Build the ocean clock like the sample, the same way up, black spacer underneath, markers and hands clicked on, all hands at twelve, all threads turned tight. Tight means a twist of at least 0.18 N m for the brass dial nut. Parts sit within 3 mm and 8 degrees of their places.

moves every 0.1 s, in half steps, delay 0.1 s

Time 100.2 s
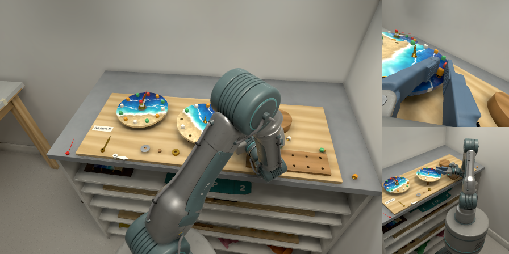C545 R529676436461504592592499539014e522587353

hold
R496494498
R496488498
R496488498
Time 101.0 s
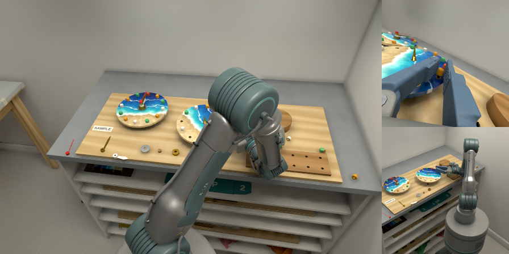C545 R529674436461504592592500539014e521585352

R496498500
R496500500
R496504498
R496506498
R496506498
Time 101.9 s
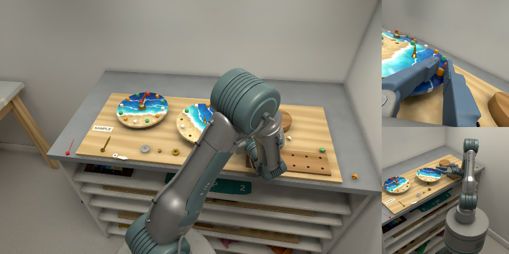C545 R529676436461504592592500539014e522586353

R496494498
R496488498
R496488498
R498490499
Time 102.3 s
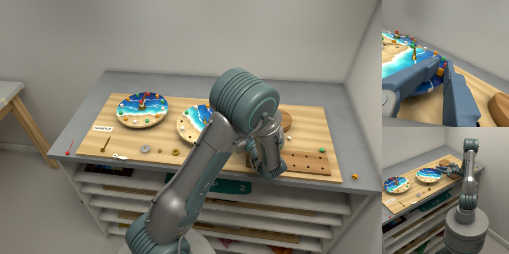C545 R528674436461504592592500539014e521585352

hold
hold
hold
R497500497
R497502497
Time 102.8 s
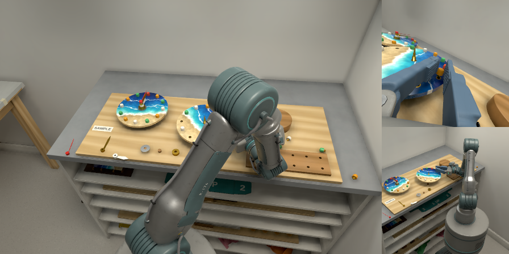C545 R528674436461504592592500539014e521585352

R499504497
R498504499
R497502497
hold
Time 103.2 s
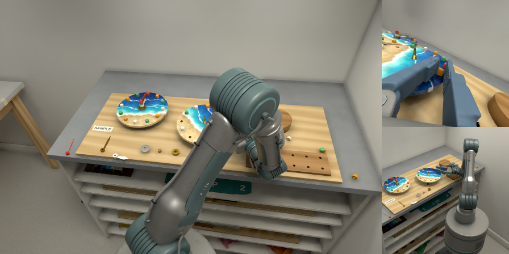C545 R528675436461504592592500539014e522586353

hold
R499500497
R501500498
R500500500
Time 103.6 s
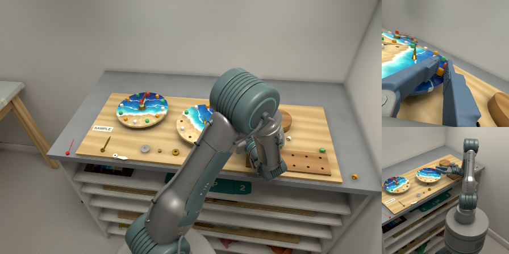C545 R528675436461504592592500539014e522586353

R499498502
R497498503
R496500500
R494498498
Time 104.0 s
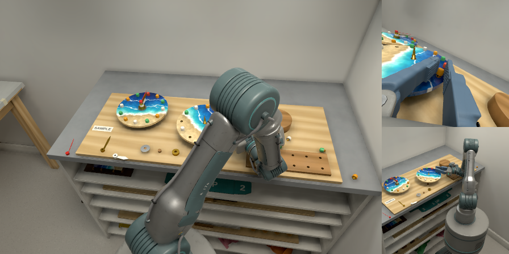C545 R528675436461504592592500539014e522586353

R493498495
R493498495
R498498495
hold
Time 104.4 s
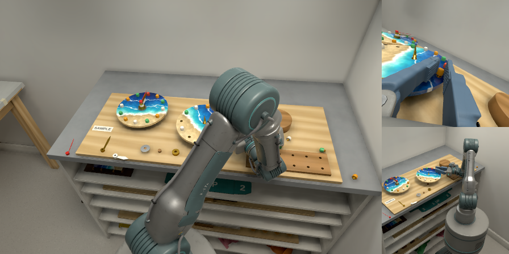C545 R528675436461504592592500539014e521586353

R501502498
R500504500
hold
hold
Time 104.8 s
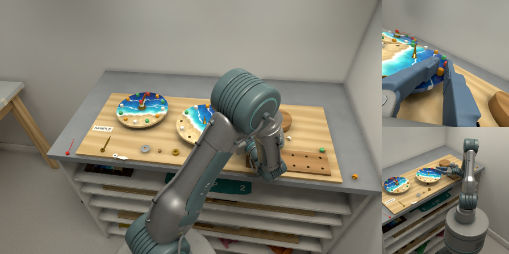C545 R528676436461504592592500539014e522587353

hold
hold
R498496499500500500510
R498496499500500500508
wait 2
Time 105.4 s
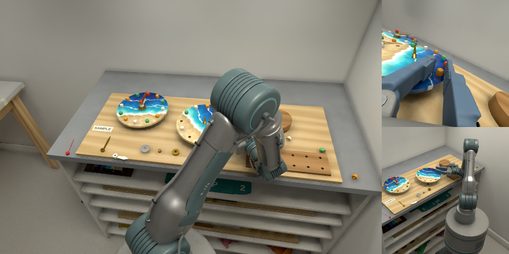C545 R528676436461504592592500539022e522587353

R498494499
R500480500501498498500
R505464498502496490504
R523460493509486465500
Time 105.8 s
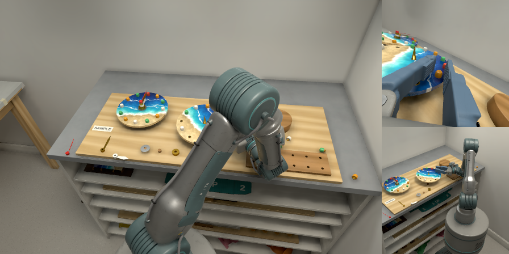C545 R529672436460505591591497540022e520584351

R539470484518474437500
R551484480520464421497
R551494477521456414500
R547500477519450410500
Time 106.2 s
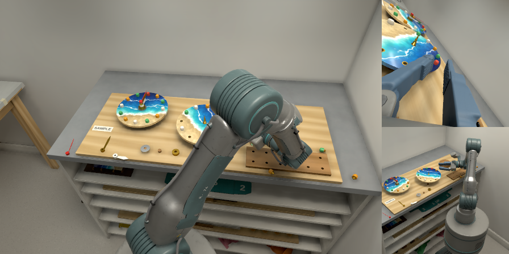C545 R539668433444520581563447557026e522584347

R544506475519448411500
R541508477516444416500
R541510476514438417500
R544512477511434421500
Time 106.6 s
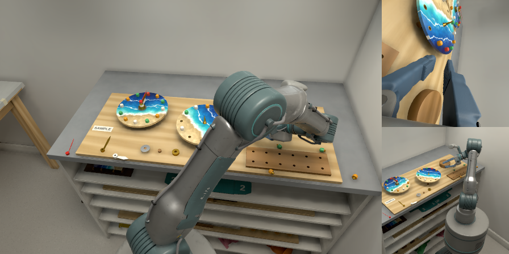C545 R549670428437551558491420560023e523585348

R546514474509430424500
R547516473505426428500
R549516473502422432500
R555518471496418436500
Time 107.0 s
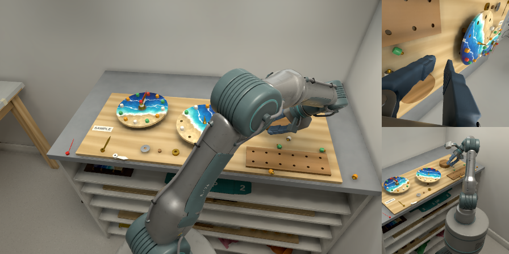C545 R560674423449581529425442532023e521586352

R559524468491416442500
R550532471487422456500
R537538474483434470500
R518536483487462484500
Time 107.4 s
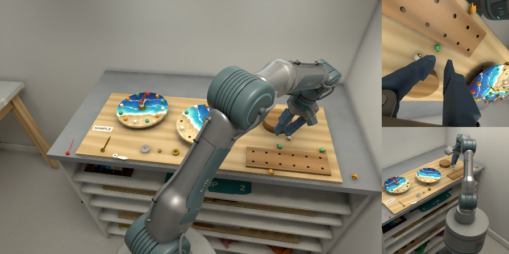C545 R571681417472596499405472485023e521589359

R498528490494486492500
R492516494498498498500
hold
hold
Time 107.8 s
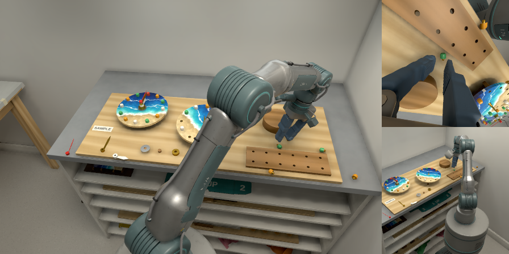C545 R571685416475597494406474479023e521589360

hold
R490510497
R482524495
R482530495
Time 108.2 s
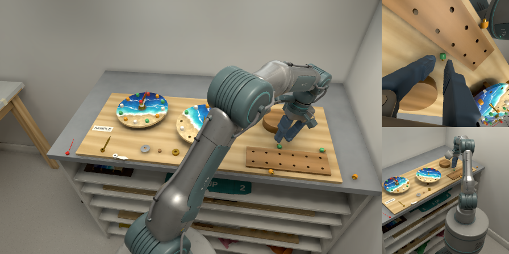C545 R570688415475597494406474480023e520589360

R488528497
R494526498
R496520498
R498510498
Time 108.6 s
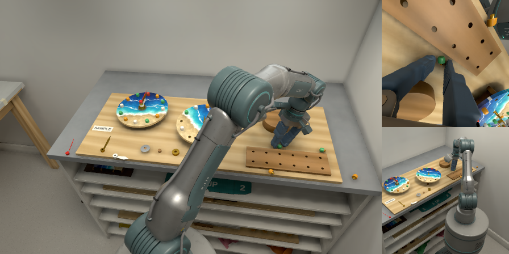C545 R569693415475597494406474480022e521590361

R496504498500498500500
hold
R496504498500500502490
hold
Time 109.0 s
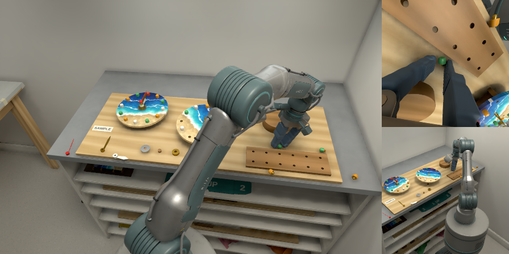C545 R569694415475597495406475479022e521590361

hold
hold
hold
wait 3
R496490500500502498500
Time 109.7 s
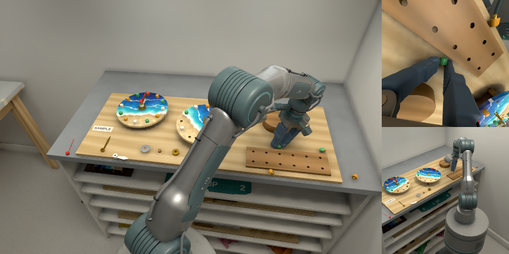C545 R568694415475597495406474479015e521590361

R496482506500510498500
R491478521502536498500
R488484538502560498500
R486496545500566500500
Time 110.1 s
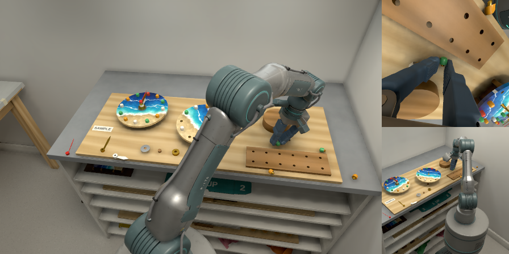C545 R567691420475597501403475503015e519589360

R489508540500558502500
R492514523501534502500
R496512506
hold
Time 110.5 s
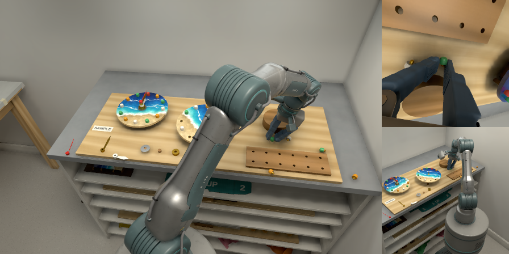C545 R566694426475597508408474529015e519590362

hold
R497498499
hold
R497498499500500500508
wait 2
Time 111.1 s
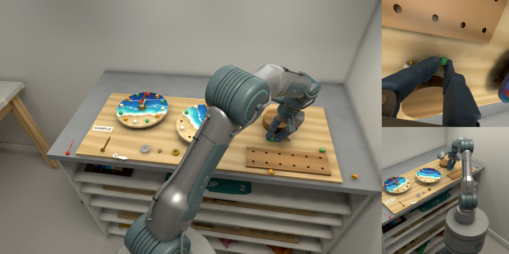C545 R566694426475597508408474529016e520589362

hold
R499500498
R499488498
R498472496500498500500
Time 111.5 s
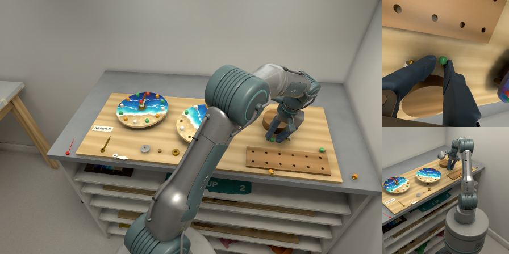C545 R566693426475597508408474529023e519589361

R502452486501484497500
R506444475501470497500
R507458469500460500500
R504482469499460503500
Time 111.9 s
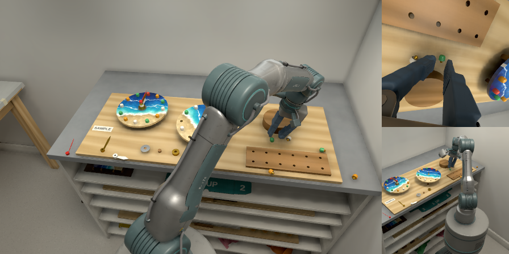C545 R567684422476597505404475514023e518587359

R499502480499474502500
R494512491498490500500
hold
R496502499
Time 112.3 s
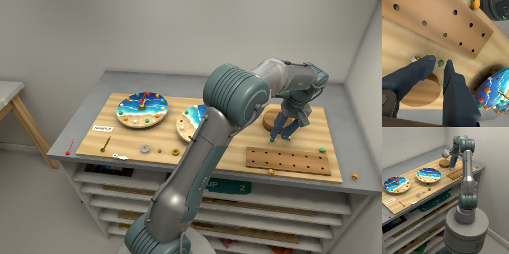C545 R567685419474597500403474499023e518587359

hold
hold
R492510501500514500500
R484522502500526500500
R484528501500528500500
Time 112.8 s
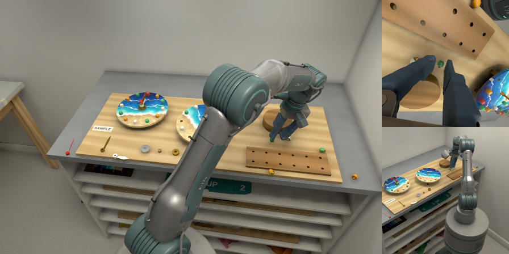C545 R566687419474597501404474505023e518587359

R487526499502522500500
R493524498502512499500
R496518499
R498510501
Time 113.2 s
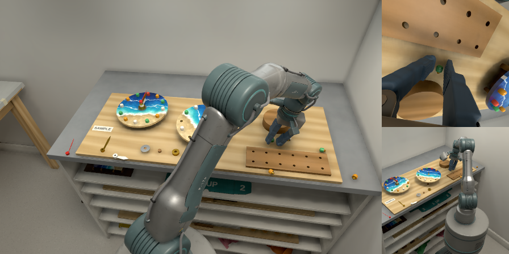C545 R564693419475597505405474518023e518587359

R497504499500500500500
hold
hold
R496504499501500502489
hold
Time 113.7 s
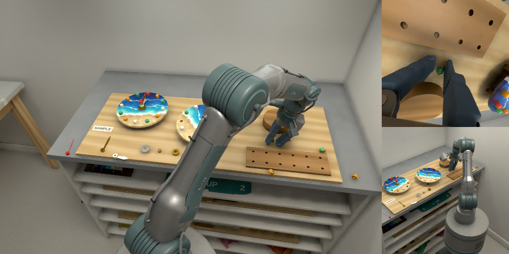C545 R564694419475597505405475518022e518587359

hold
R497500499
hold
hold
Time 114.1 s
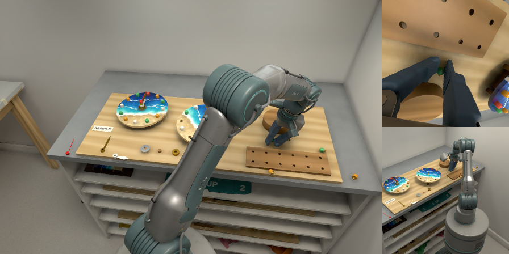C545 R564694419474596506405474518014e518587359

R497480499
R493460498499504503500
R471440502503528516500
R448436504510554533500
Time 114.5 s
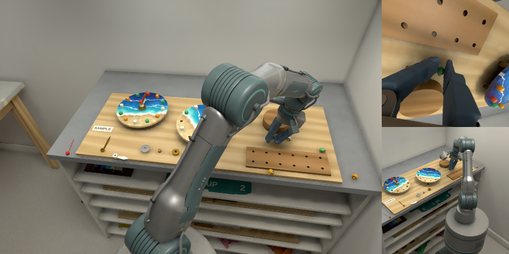C545 R562687420470595508408469526014e517585357

R434442505508572549500
R430452507505578560500
R432462509500578568500
R437464507498574574500
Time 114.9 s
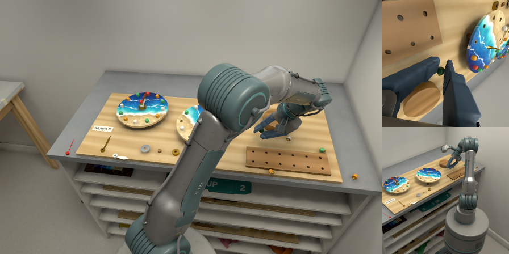C545 R548677422447577535454439564014e516581349

R441468507493570579500
R443470507491564583500
R444472506489560585500
R446474507487556585500
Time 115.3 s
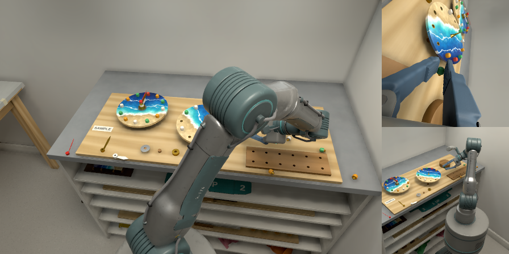C545 R537671423434543562529439573014e518581345

R444478506483550587500
R444484505483544589500
R451498504483536580500
R461512504486528565500
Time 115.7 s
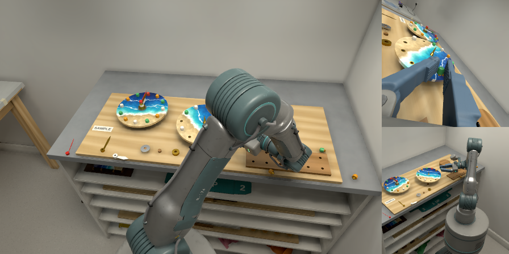C545 R526669425442511580579484559014e520582345

R477520501491514539500
R490522500
R497514498500500500500
hold
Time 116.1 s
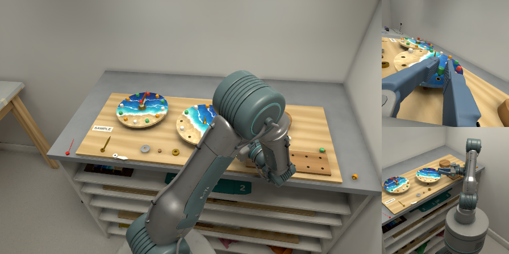C545 R523673425446504584584500554014e523585348

hold
hold
R500504500
R500508500
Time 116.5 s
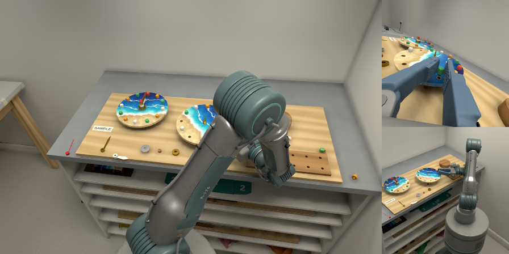C545 R523674425446504584584500554014e523585348

R499508502
R496506502
R496506499
R497506498
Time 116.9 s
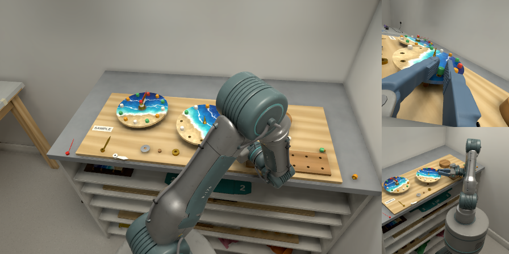C545 R523676425446504584584500554014e525587350

hold
hold
hold
R506496506500504500500
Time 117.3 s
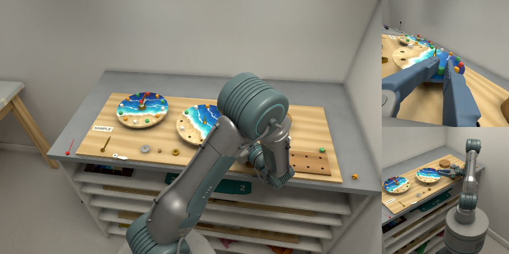C545 R523677425446504584584500554014e525587350

R512498515500508500500
R514498523500512500500
R516498528500514500500
R515496530500516500500
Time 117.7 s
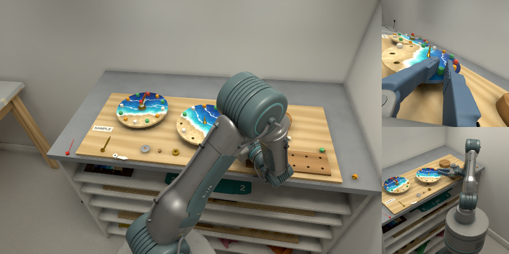C545 R526677430452504588588500548014e524587351

R512498529500516500500
R506498523501512498500
R503498517501508498500
R500496509
